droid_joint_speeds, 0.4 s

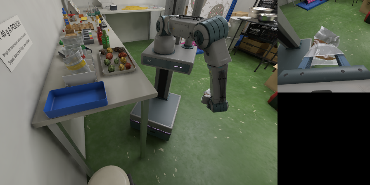R joints -37 75 18 93 25 57 25, 195 382 642, -82 0 -57, -1 100 0, 63. Torso joints 475. Base. Camera 938 191 1236, -69 -30 -66, -40 92 0

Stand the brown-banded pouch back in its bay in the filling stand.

[0.00, 0.02, 0.00, -0.02, 0.00, 0.00, 0.00, 0.42, 0.081, 0.000, 0.000, 0.000]
